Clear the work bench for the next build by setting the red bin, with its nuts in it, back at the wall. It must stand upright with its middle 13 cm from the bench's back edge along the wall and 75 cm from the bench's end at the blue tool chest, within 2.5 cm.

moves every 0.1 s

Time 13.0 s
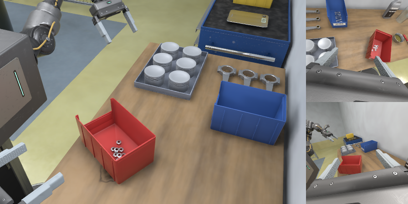C541 R449611332563507577577494437110e376660266 L477620470549573452432498427110e418588558

L500500500500500500495
L499502507497501500500
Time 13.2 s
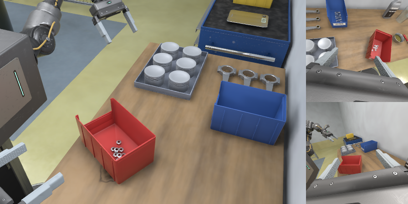C541 R449611332563507577577494437110e376660266 L477620470549573452432498427110e418588558

L497507519493502501500
L497509520493502501500e513556518
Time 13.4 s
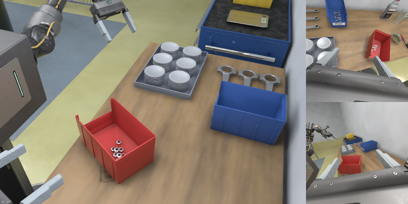C541 R449611332563507577577494437110e376660266 L476622474547571447430494429105e419596561

Le499526509
L500502503e483492502
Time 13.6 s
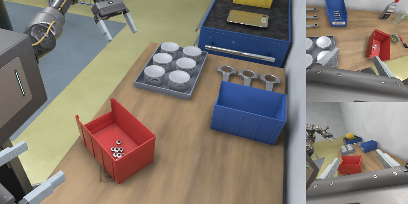C541 R450611333563507577578494437110e376660266 L476623476547570446430492429105e421604563

Le472480500
L498498498500500500500e469479499
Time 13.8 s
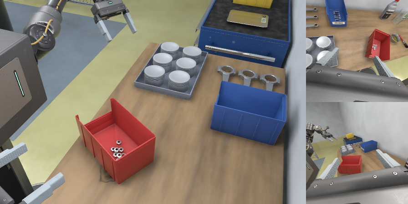C541 R450611332563507577578494437110e376660266 L476623475547570446430492429105e416600563

Le472480497
L502503505497501500494e480496502
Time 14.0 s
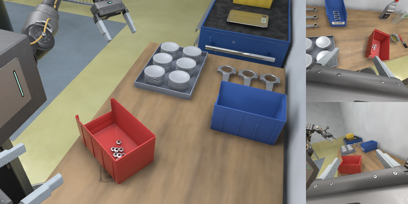C541 R449611332563507577577494437110e376660266 L476623475547570446430492429105e410596563

L503509507491505501500e494529510
L505515500486508501488e505550515
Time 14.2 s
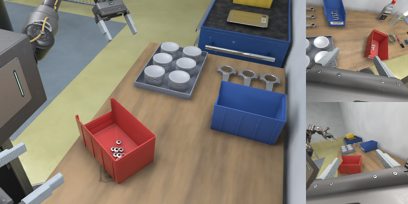C541 R449611332563507577578494437110e376660266 L476624476545568442428489431104e408600564

L511522484485510501500e519547511
L516525468487510500495e534533501
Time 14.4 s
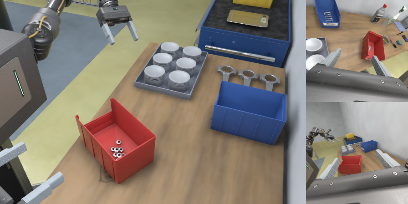C541 R449611333563507577578494437110e376660266 L479629473539559430423480440088e411609567

L519524454491509501500e560533492
L518519449496507502494e583543481
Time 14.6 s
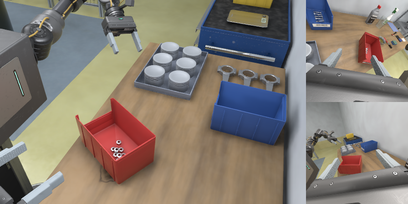C541 R449611333563507577577494437110e376660266 L482632466536556425420477445088e422616566

L515515452501504502500e596548467
L512512457503503502500e591542455
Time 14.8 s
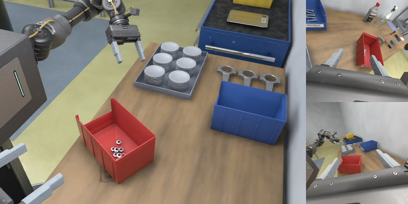C541 R450611332563507577577494437110e376660266 L485636454531557424418475448082e440626560

Re500500500 L509510457506502501495e584520446
L507512451510500502500e578497438
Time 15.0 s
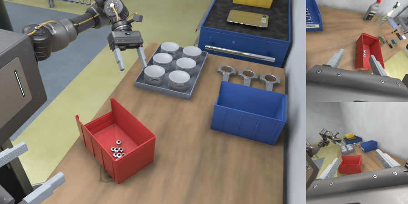C541 R450611333563507577577494437110e377660266 L487639446529560426418476448077e457631550

L504515446514499501494e570475431
L500519447518498500500e557455429
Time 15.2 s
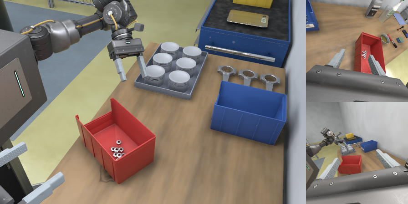C541 R450611332563507577577494437110e377660266 L488642435529568433418481445071e471627536

L496520453519497500495e540441432
L493520462518495499500e526437436
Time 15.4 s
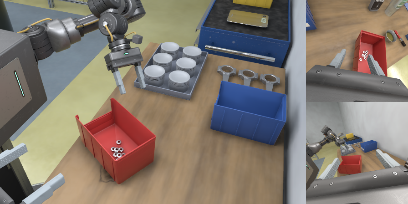C541 R450611332563507577577494437110e376660266 L487646425531576443419489442066e480616522

L493517471515495498494e516446443
L494515479512496498500e508457451
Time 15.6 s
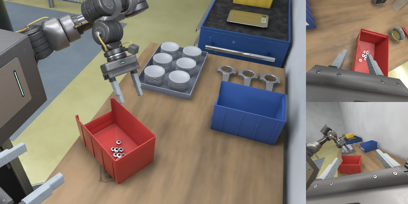C541 R449611332563507577577494437110e376660266 L486649420534581452421496438060e483605510

L496510487508497499500e504473467
hold
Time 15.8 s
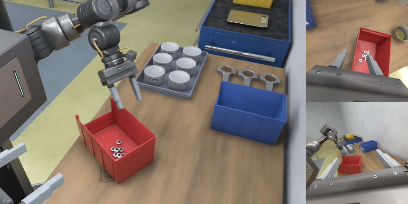C541 R449611332563507577577494437110e376660266 L485651417536583456423500437060e484599503

L499501499501500500500
hold
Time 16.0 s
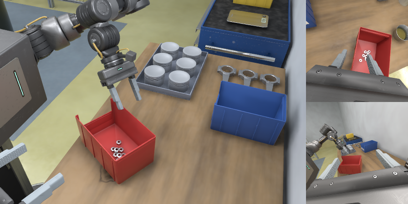C541 R449611332563507577578494437110e376660266 L485651418536583456423500437060e484598502

hold
L501512500e499500502
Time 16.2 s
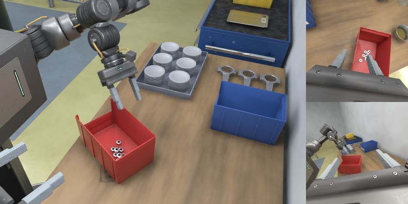C541 R449611332563507577578494437110e376660266 L485651418535583456422500437060e484598502

L501525500500500500489e499501504
L502534501e500503503
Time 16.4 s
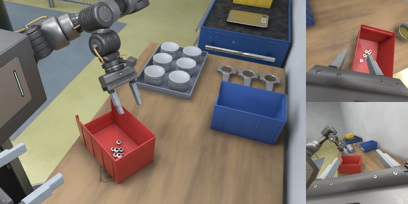C541 R449611332563507577577494437110e376660266 L485657417536583457422500437060e484598502

L502533501500500500473e501503501
L502528500e501501499
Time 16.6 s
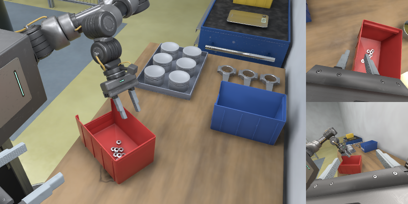C541 R450611332563507577577494437110e376660266 L486664418535583457422500437037e485599502

L501522499e501500498
L500512499e500499499
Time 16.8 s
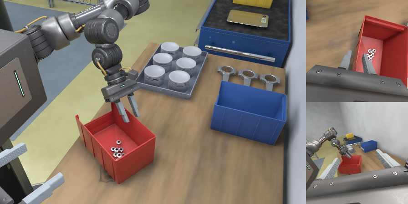C541 R449611332563507577577494437110e376660266 L486668417535583457422500437033e485599502

L500504500
hold
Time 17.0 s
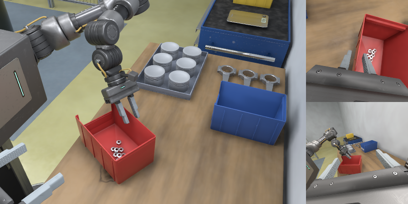C541 R449611332563507577577494437110e376660266 L486668417536583457422500437033e485599502

L500499500500500500467
hold
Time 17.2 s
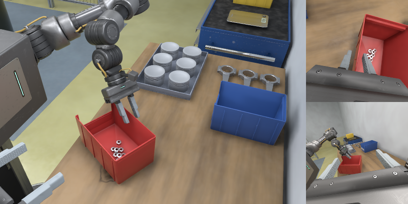C541 R449611332563507577577494437110e376660266 L486668417536583457422500437033e485599502

hold
hold
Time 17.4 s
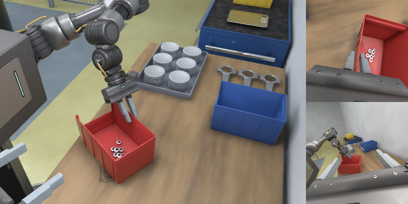C541 R449611332563507577577494437110e376660266 L486668417536583457422500437009e485598502

hold
L500500501
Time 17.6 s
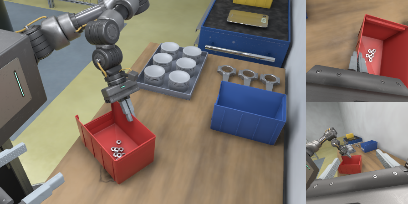C541 R449611332563507577577494437110e376660266 L486668417535583456422500437003e485599502

hold
hold
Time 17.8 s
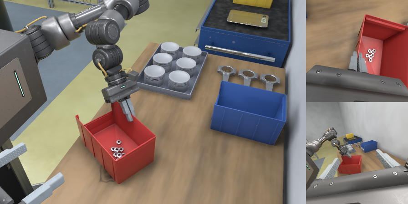C541 R449611332563507577577494437110e376660266 L486668417535583456423499437003e484599502

hold
L502486500
L505473499
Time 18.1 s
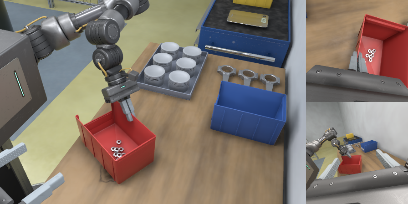C541 R450611332563507577577494437110e376660266 L486667418535583457423500437003e484598503

L512466495
L517471492
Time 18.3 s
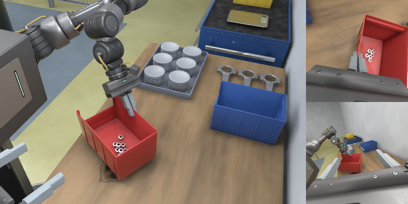C541 R450611332563507577578494437110e376660266 L487662417535583458422501437003e483594503

L514482494
L507492498
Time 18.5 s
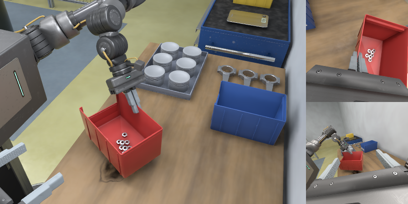C541 R449611332563507577577494437110e376660266 L491657415536583458422501437003e482593503

L501498500
hold
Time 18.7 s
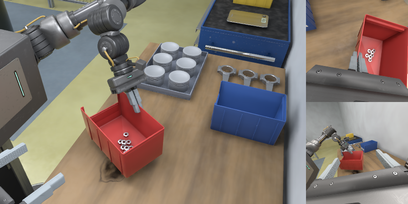C541 R450611332563507577577494437110e376660266 L492656415536583458422501437003e482593503

L499498500498500501500
hold
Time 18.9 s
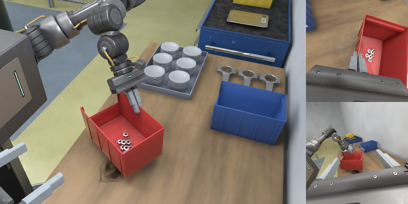C541 R449611332563507577577494437110e376660266 L492656415536583457422501437003e482593503

hold
L499499500
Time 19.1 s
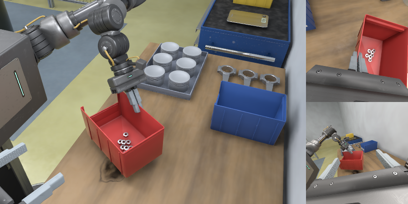C541 R450611332563507577577494437110e376660266 L492656415535583457422500437003e482594504

L503499499499499500500
L511499496499497500500
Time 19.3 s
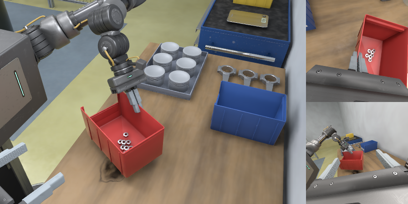C541 R450611332563507577577494437110e376660266 L492656415536583457423500437003e482594503

L521499493499495501500
L530499491499493501500e504501488
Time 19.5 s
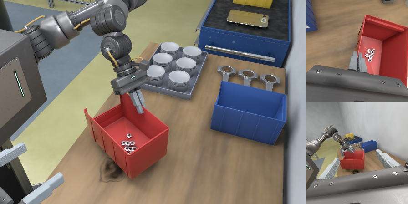C541 R449611332563507577577494437110e376660266 L495656414537583458424501435003e483594502

L537499489499491501500e504499484
L542497487498490500500e505501481
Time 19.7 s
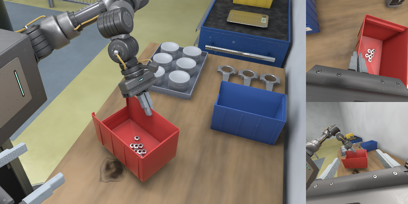C541 R450611332563507577577494437110e376660266 L503657412539583461429500430003e484594499

L544497485498489500500
L545497485498489500500
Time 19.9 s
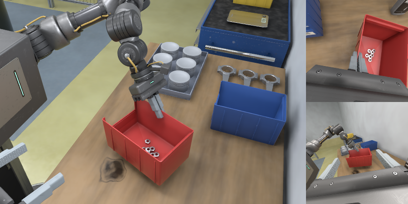C541 R450611332563507577577494437110e376660266 L512656409542583463434500425003e485595494

L546499485499488500500
L546498485499488500500
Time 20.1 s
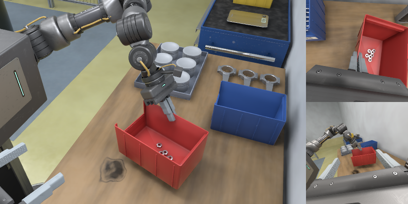C541 R450611332563507577577494437110e376660266 L521656406544583467440500420003e487595489

L545497485499489500500
L544497484499489500500
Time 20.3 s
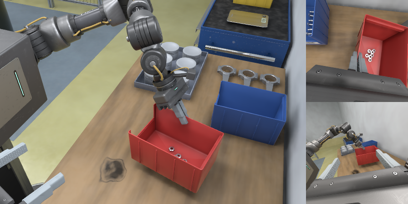C541 R450611332563507577577494437110e376660266 L531656403547583471447500415003e488596482

L544498484499489499500
L544497483498489499500
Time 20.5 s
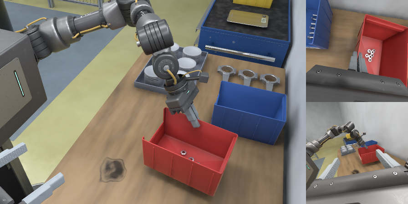C541 R450611332563507577577494437110e376660266 L539656400549583475454500411003e488597475

L545497483498490499500
L547497482499492500500
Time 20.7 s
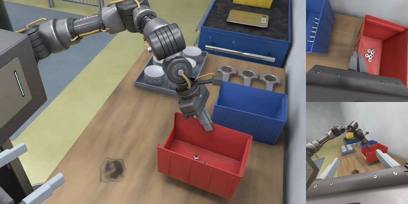C541 R450611332563507577577494437110e376660266 L548656396551583478460500408003e488598467

L546499482499495499500
L545501482e492507444
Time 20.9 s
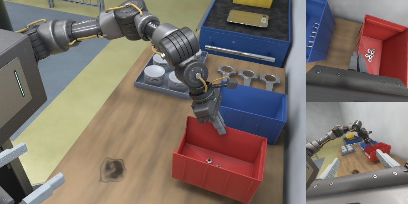C541 R450611332563507577577494437110e376660266 L558656393551584480464500407003e487599456

L542504484499499499500e486512440
L533505488e486520443
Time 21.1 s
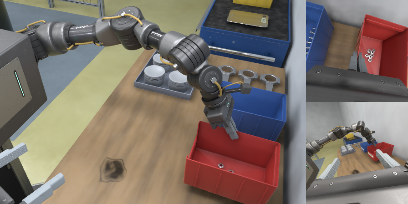C541 R450611332563507577577494437110e376660266 L566658390551584480464500407003e485601444

L525510491e487529450
L520514493e490536459
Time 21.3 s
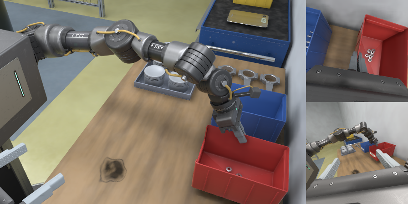C541 R450611332563507577577494437110e376660266 L571660388551584480464500407003e482607434

L515514494e494530475
L509516495
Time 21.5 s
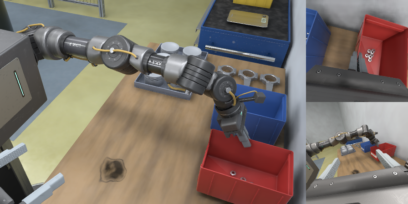C541 R450611332563507577577494437110e376660266 L574663386551584480464500407003e480614428

L505514497499500499500
L502510499
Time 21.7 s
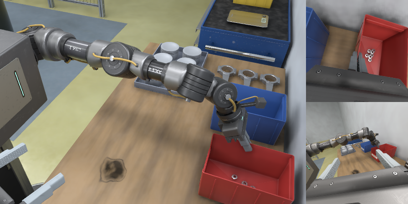C541 R450611332563507577578494437110e376660266 L575667386552583480464500407003e480617427

L500504500
hold
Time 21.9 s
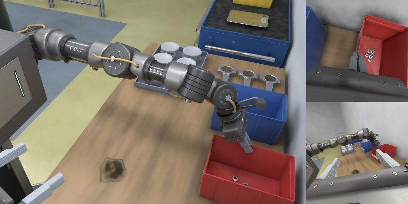C541 R449611332563507577577494437110e376660266 L576668386552583479464499407003e481617428

hold
L499501500
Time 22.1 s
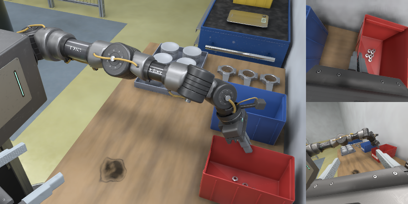C541 R449611332563507577577494437110e376660266 L576668386552583479464499407003e481617428

hold
hold
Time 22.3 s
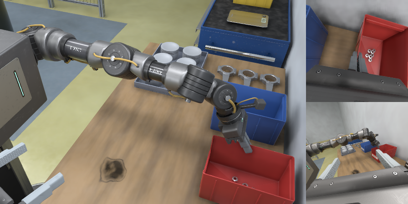C541 R449611332563507577577494437110e376660266 L576668386552583479464498407003e481617428

L500502500502500499528
hold
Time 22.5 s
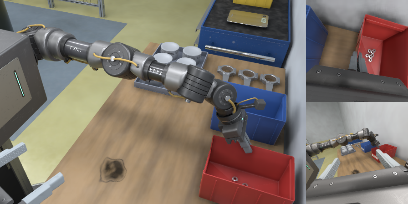C541 R449611332563507577577494437110e376660266 L576668386552583479464499407009e481617428

hold
hold
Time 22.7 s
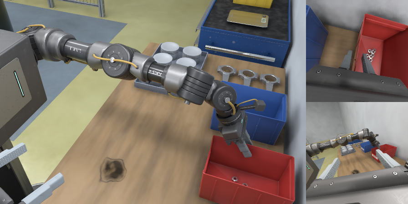C541 R449611332563507577577494437110e376660266 L576669385552583480464500407031e480618427

L500499501500500500500
hold
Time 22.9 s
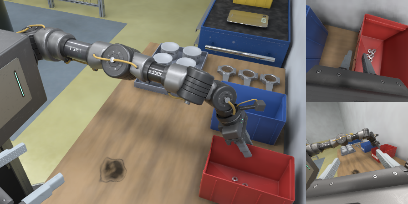C541 R449611332563507577577494437110e376660265 L576668386552583480464500407031e480618427

L498494501500500500513
L494486502
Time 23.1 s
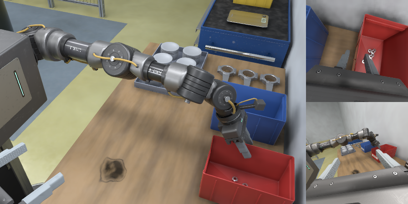C541 R450611332563507577577494437110e376660266 L575667386553583480464500407044e480617427

L489476505500500500517
L483466508e507455535
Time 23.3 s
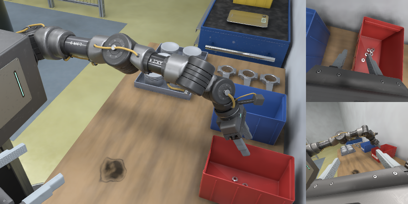C541 R450611332563507577578494437110e376660266 L573662387553583480464500407060e481612430

L476458510499500499519e509448550
L471453511499500497500
